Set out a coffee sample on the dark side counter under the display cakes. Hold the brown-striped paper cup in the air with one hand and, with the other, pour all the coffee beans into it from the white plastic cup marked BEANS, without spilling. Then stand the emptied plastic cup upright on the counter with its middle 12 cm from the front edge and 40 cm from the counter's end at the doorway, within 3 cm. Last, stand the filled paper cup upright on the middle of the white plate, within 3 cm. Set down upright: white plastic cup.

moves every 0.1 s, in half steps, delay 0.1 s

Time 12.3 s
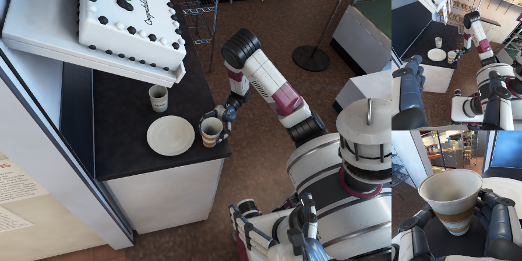C556 R525725397440520422421503562063t500456645i523537647m500536647r477536647e544639421 L543632291488539591597484520126t500576645i523426647m500426647r477426647e602645188

Rt500501500m500499500r500499500
Ri500499500 L499502503t500496500i500504500m500504500r500504500
R501500502t500501500m500499500r500499500 L498508510t500488500i500512500m500512500r500512500
Rt500499500i500501500m500501500r500501500 L494516520t500492503i500504502m500504502r500504502
R504500503t500498500i500502500m500502500r500502500 L487532537500504500500t500499500i500501500m500501500r500501500
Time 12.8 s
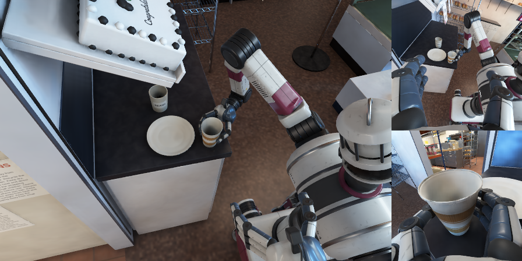C556 R525725397440520422421503562064t500455645i523537647m500536647r477536647e544639421 L543633293488539591597484520117t500569646i523434647m500434647r477434647e601645189

Rt500497500i500504500m500504500r500504500 L482548551500508500500t500499499i500503499m500503499r500503499
R504500503t500496500i500505500m500505500r500505500 L479558559502510499500t500499499i500502499m500502499r500502499
R505498502t500488500i500514500m500515500r500516500 L480562560501510497500t500498499i500503499m500503499r500503499
R508496507t500481500i500521500m500522500r500523500 L482566560501512497500t500497499i500502499m500502499r500502499
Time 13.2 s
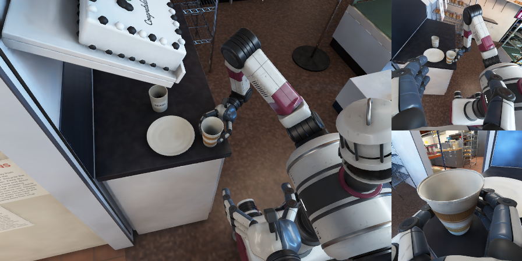C556 R526725398440520422421503562072t500452645i523541647m500541647r477540647e544639421 L539643303494538592598483514114t500567646i523435647m500435647r477435647e594645192

R512496516t500485500i500518500e499504503 L483568557502510499500t500497500i500500499m500500499r500500499
R522494532t500492499 L482568555503508501500t500486502i500507501m500507501r500507501
R533490546e525498530 L484568554503508501500t500499499i500501500m500501500r500501500e443530525
R540488565e541496545 L486568558503508501500t500494501i500505501m500505501r500505501
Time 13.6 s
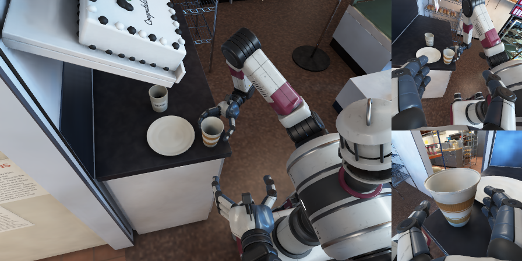C556 R530724403440520423421503562106t500437645i523561647m500561647r477561647e544639422 L536658316501537593598483506103t500560646i523439647m500439647r477439647e582648197

R542488582m500501500e538506546 L486568558504508500500t500505499i500498500m500498500r500498500
R531492594t500499500e527518543 L485570556505506502500
R516496599500498500500e518526538 L484570554504504505500
R493500601 L487570555504502505500
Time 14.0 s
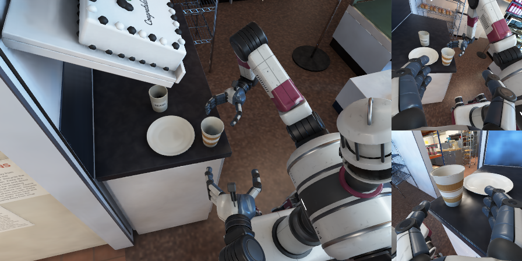C556 R537722418440520423421503562107t500437645i523561647m500562647r477562647e552640431 L533671327506535594599483500105t500562646i523439647m500439647r477439647e570655204

R472502600501498502500e529526542 L487570555504502505500
R451502592501498502500e536522543 L487570555504502505500
R436502584501498502500 L487568557505500506500
R424502577501498502500 L490568558508498507500
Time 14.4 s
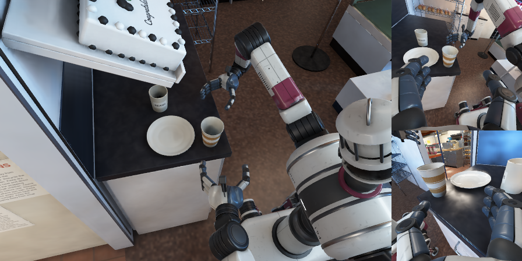C556 R530722441442520421419503559108t500436645i523561647m500562647r477562647e557646440 L530688340507532595599487497108t500564645i523438647m500438647r477438647e559664212

R416502569 L488568559508498507500
R410500561501500502500 L488566559506496508500
R406498554502500504500 L491566560506496508500
R403500547501500502500 L492564562507496510500
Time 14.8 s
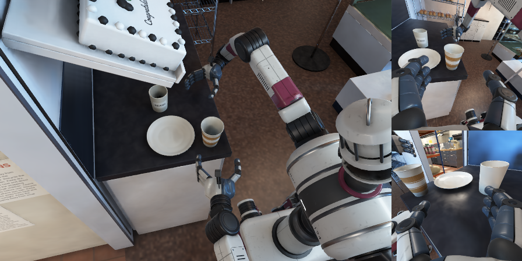C556 R513722456445520419418502557108t500436645i523561647m500562647r477562647e559655446 L527702353503527596600493498108t500564645i523438647m500438647r477438647e551675221

R399500539501500502500e507564523 L493562563507496510500
R399498530e501570520 L494554565505496506500e486534531
R405496523501502502500 L496548562503498505500e483544557
R428498512 L497536550
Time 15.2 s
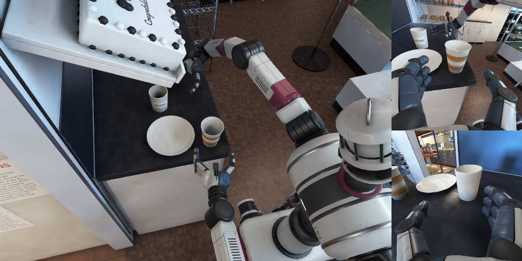C556 R492722463446520418417501555108t500436645i523561647m500562647r477562647e560669451 L526714367500523597600499500108t500564645i523438647m500438647r477438647e546686233

R452502501501504502500 L498522532
R473498495 L501508515500498500500
hold
L500500500
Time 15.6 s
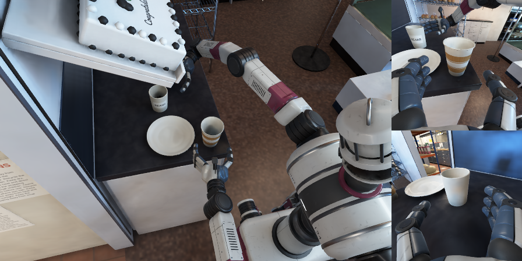C556 R484722464445520419417500556108t500436645i523561647m500562647r477562647e556678450 L526718373499523597600500501108t500564645i523438647m500438647r477438647e544692240

hold
hold
hold
R493504490 L501502515
R483506475t500501500i500501500 L500506533t500499500
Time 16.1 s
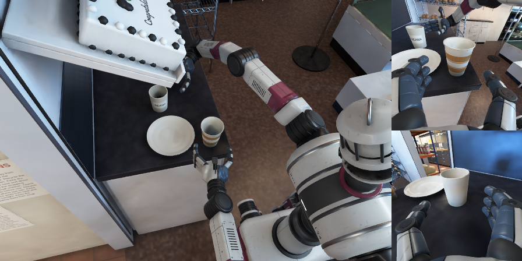C556 R484722463445520419418500557108t500436645i523561647m500562647r477562647e556678450 L526718374499523597600500501108t500564645i523438647m500438647r477438647e544691240

R472510460t500505501i500499500m500498500r500499500 L499510554t500495500i500502500m500502500r500502500
R466512452502500499500t500504500i500498500m500497500r500497500 L497512563t500496500
R464514448t500505500i500496500m500495500r500496500 L499514567t500496500i500504500m500504500r500504500
R467512449i500496500m500495500r500496500 L501514566i500504500m500504500r500504500
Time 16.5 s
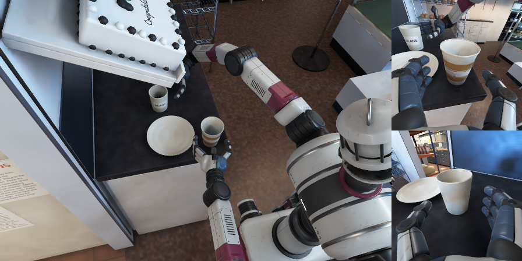C556 R477725454445521419418500557103t500440645i523560647m500560647r477560647e553674448 L525721385500523597600500500103t500560645i523440647m500440647r477440647e542693250

R471512458i500496500m500495500r500496500 L502514555t500498500i500504500m500504500r500504500
R478510468t500502500i500496500m500496500r500496500 L500510542t500498500i500504500m500504500r500504500
R484506476t500502500i500496500r500496500 L499506529t500498500i500504500m500504500r500504500
R489502487t500503500 L500504518i500501500m500501500r500501500
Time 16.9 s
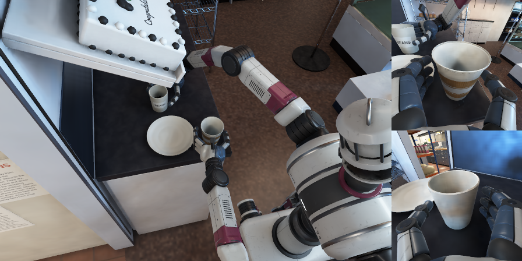C556 R472727446445521419417500556094t500442645i523556647m500554647r477555647e550671445 L525723396500523597600500500096t500558645i523445647m500445647r477445647e542695262

R496500495t500501500i500499500m500498500r500499500 Lt500486501i500507501m500507501r500507501
R499500498t500501500m500499500 Lt500499500i500501500m500501500r500501500
Rt500502500i500499500m500498500r500498500 L500500500t500489500i500506500m500506500r500506500
Rt500499500i500501500m500501500r500501500 L500500500502500499500t500504499i500498499m500498499r500498499
